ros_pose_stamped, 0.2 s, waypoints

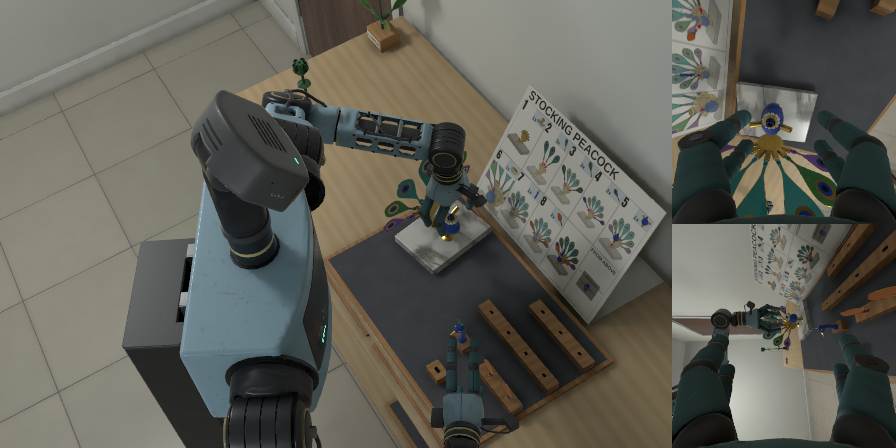R 327 61 216, 11 97 -20, 4 -21 -98, 112, tips 19 -66 131, 19 66 131, -19 66 131, -19 -66 131. L 316 452 162, -2 7 -100, -69 -72 -4, 68, tips 19 42 131, 19 -42 131, -19 -43 131, -19 43 131. Base. Camera 310 -729 1669, -12 61 -78, 99 2 -14
right_pose: {position: {x: 0.3268, y: 0.0611, z: 0.2157}, orientation: {x: -0.775, y: 0.019, z: -0.055, w: 0.629}}
right_gripper: {position: 0.1117}
right_thumb: {thumb_x: 0.0186, thumb_y: -0.0659, thumb_z: 0.1311}
right_index: {index_x: 0.0186, index_y: 0.0657, index_z: 0.1312}
right_middle: {middle_x: -0.0186, middle_y: 0.0657, middle_z: 0.1312}
right_ring: {ring_x: -0.0186, ring_y: -0.0657, ring_z: 0.1312}
left_pose: {position: {x: 0.3157, y: 0.4518, z: 0.1621}, orientation: {x: -0.927, y: 0.373, z: 0.021, w: 0.028}}
left_gripper: {position: 0.0679}
left_thumb: {thumb_x: 0.0186, thumb_y: 0.0421, thumb_z: 0.1315}
left_index: {index_x: 0.0186, index_y: -0.0420, index_z: 0.1312}
left_middle: {middle_x: -0.0186, middle_y: -0.0434, middle_z: 0.1314}
left_ring: {ring_x: -0.0186, ring_y: 0.0430, ring_z: 0.1313}
base: {forward: 0.0000, left: 0.0000, turn_left: 0.000}

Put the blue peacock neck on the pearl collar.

right_pose: {position: {x: 0.3260, y: 0.0613, z: 0.2159}, orientation: {x: -0.776, y: 0.019, z: -0.055, w: 0.629}}
left_pose: {position: {x: 0.3308, y: 0.4082, z: 0.1637}, orientation: {x: -0.848, y: 0.527, z: 0.014, w: 0.047}}
left_gripper: {position: 0.0335}
left_thumb: {thumb_x: 0.0186, thumb_y: 0.0234, thumb_z: 0.1314}
left_index: {index_x: 0.0186, index_y: -0.0234, index_z: 0.1312}
left_middle: {middle_x: -0.0186, middle_y: -0.0253, middle_z: 0.1314}
left_ring: {ring_x: -0.0186, ring_y: 0.0241, ring_z: 0.1313}
base: {forward: -0.0003, left: -0.0003, turn_left: 0.000}
